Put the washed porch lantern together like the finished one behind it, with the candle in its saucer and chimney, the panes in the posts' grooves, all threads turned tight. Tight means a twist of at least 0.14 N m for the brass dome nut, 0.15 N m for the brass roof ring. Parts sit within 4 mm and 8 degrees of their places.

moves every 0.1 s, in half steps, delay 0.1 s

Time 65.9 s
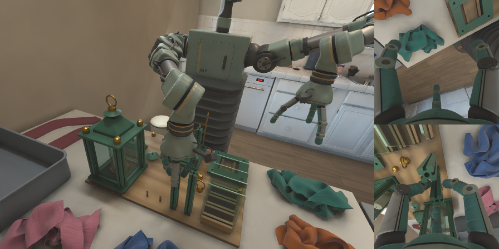C530 R501594340501600501409501459025t500481647i518511647m482510647e484526409 L600567379500600500407500535142t500582647i571459647m429459647e657487415

Rt500501500i496497500m503498500
Rt500505498i495498498m505497497
Rt500512494i487492493m514491492
Rt500519489i479488486m522487485
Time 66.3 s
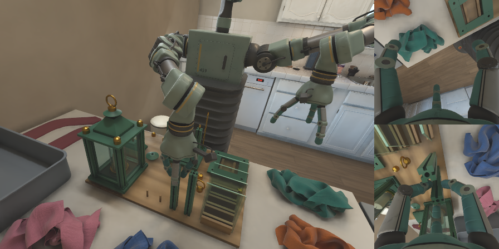C530 R501594340501600501409501459021t500482648i517509647m484509648e484526409 L600567379500600500406500535142t500582647i571459647m429459647e657487415

Rt500521489i477486485m524486484
hold
Rt500519490
hold
hold
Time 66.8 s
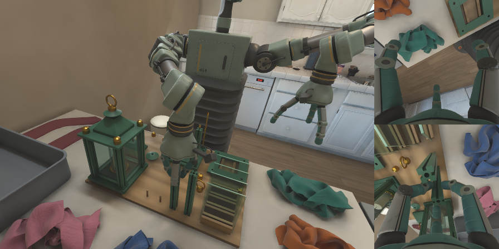C530 R501594340501600501409501459018t500484646i515510646m486509646e484526409 L600567379500600500407500535142t500582647i571459647m429459647e657487415

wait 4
R498472509
R496444507
R497410506i479485485
R499388507
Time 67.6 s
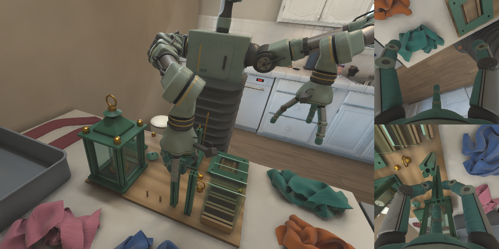C530 R501587340501600500409501459018t500484646i515510646m486509646e484521409 L600567379500600500406500535142t500582647i571459647m429459647e657487415

R500374508
R499370513i478483485m518491489
R504374525
R509382541
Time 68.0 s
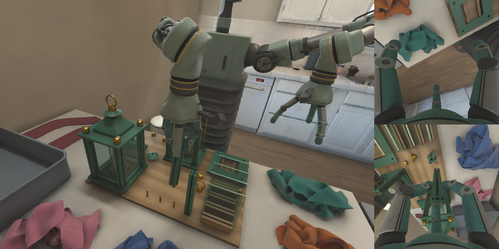C530 R501567340501600500409501459015t500484646i515510646m488505645e487513410 L600567379500600500407500535142t500582647i571459647m429459647e657487415

R514406559i479482484m518492489
R519430571
R522448583
R531454596i479481484m519493490
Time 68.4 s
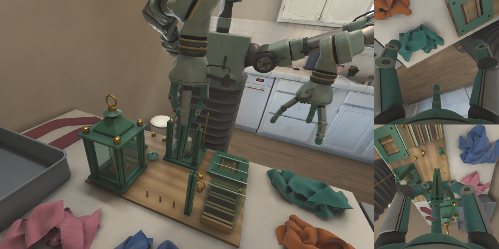C530 R504551350500600500409500459015t500484646i515510646m488505645e479497415 L600567379500600500406500535142t500582647i571459647m429459647e657487415

R537456607
R540458616
R539458617
R539458617
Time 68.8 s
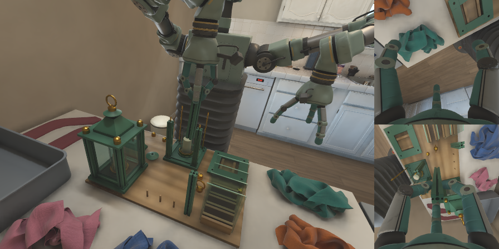C530 R512542371500600500409500459015t500484646i516509646m489506645e465482425 L600567379500600500406500535142t500582647i571459647m429459647e657488415

R539458617i479481484m518493489
R539458617
R539458617
R539460617
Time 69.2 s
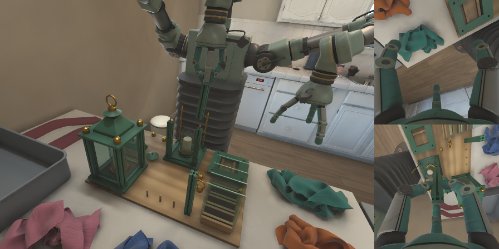C530 R520535392501600500409500459015t500484646i516509646m489506645e461474431 L600567379500600500406500535142t500582647i571459647m429459647e657487415

R539470614
R537500607t501519489i479480483m517494490
R531528591
R518548560
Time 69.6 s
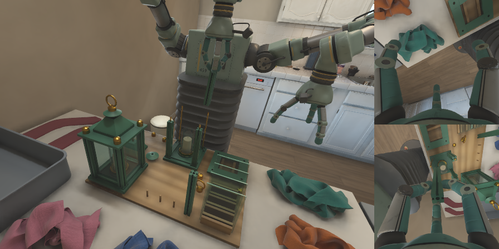C530 R527533409500600500409500459015t500484646i517508646m490506645e461471435 L600567379500600500406500535142t500582647i571459647m429459647e657487415

R508548529
R502530510500498500500t501518490i477482483m514492491
R499512504
hold
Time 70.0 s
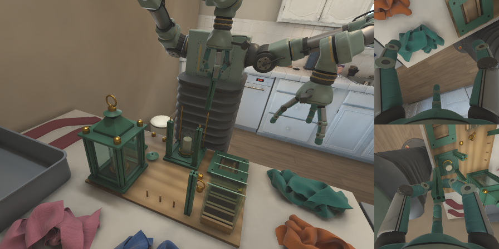C530 R528541414500600500409500458015t500485646i519508646m491507645e461474432 L600567379500600500407500535142t500582647i571459647m429459647e657487415

Rt501519490i476482483m513492492
Rt501519490i475483483m512492492
Rt501518490
Rt501519490
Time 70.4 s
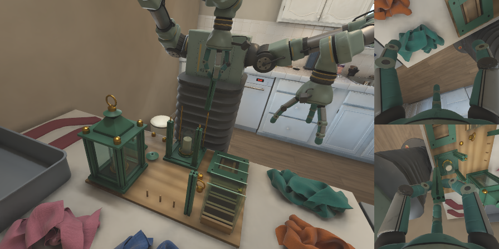C530 R528541414500600500409500458015t500485646i518508646m491507645e461474432 L600567379500600500406500535142t500582647i571459647m429459647e657487415

R499498499t502519490m512492493
R499498499t502519490i475483482
R499498499t502519490m511492493
R499498501t502519489
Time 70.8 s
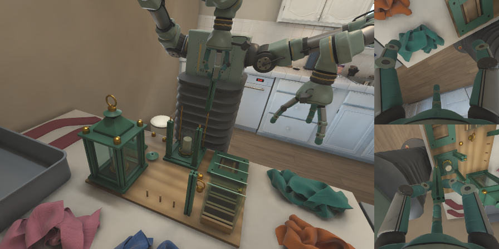C530 R528541414500600500409500458015t500485646i518508646m490507645e461474432 L600567379500600500406500535142t500582647i571459647m429459647e657487415

Rt502519490
Rt502519490m512493493
Rt502519490
R499498504499496499500t502519489m511493493
R498502509496484496500t502519489
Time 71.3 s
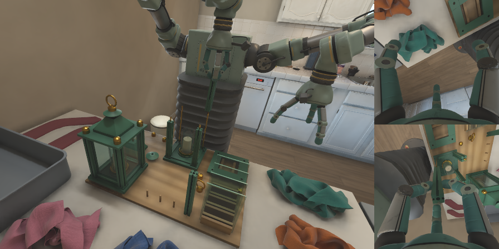C530 R528541414500600500409500458015t500485646i517509646m490507645e461474432 L600567379500600500407500535142t500582647i571459647m429459647e657487415

R496504510494476495500t502519489
R496502510t502519490
R497500506497492497500t502518490
R499498504t502518490i476481482m511494494
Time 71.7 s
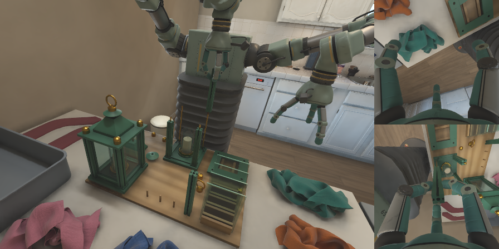C530 R528542414503600498414501448015t500485646i517509646m489507645e459475432 L600567379500600500406500535142t500582647i571459647m429459647e657487415

Rt502519490
Rt502519490
Rt502518490
Rt502519490
R497496506t502519490
Rt502519490
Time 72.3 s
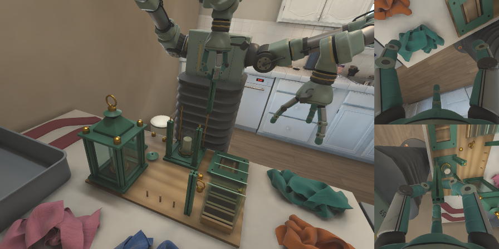C530 R528542414503600497415501448015t500485646i517509646m489507645e458475432 L600567379500600500406500535142t500582647i571459647m429459647e657487415

Rt502519490
Rt502519490
Rt502519490
Rt502519490
Rt502519490i476480482m510495495
R500502503501496501500t502519490
R501506501503494503500t502519490
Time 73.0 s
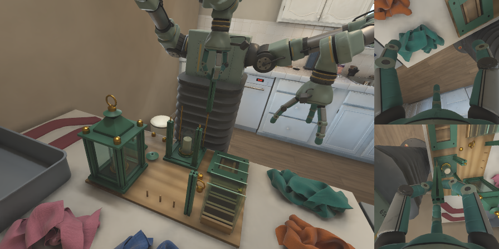C530 R528542415503600497415501448015t500485646i517509646m489507646e458475432 L600567379500600500406500535142t500582647i571459647m429459647e657487415

R501510501503494503500t502518490
R500512500t502518490i476480481
R499508501t502518490
Rt502519490
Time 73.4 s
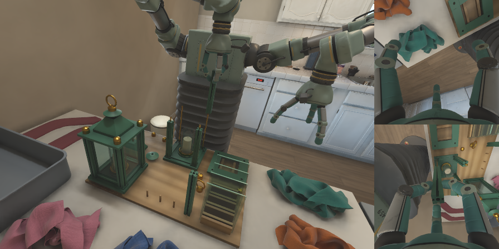C530 R529544414502600499416501445016t500485646i517509646m489507646e460476431 L600567379500600500407500535142t500582647i571459647m429459647e657487415

Rt502518490
Rt502518490
Rt502518490
R499498504t502518490
R499516504t502518490
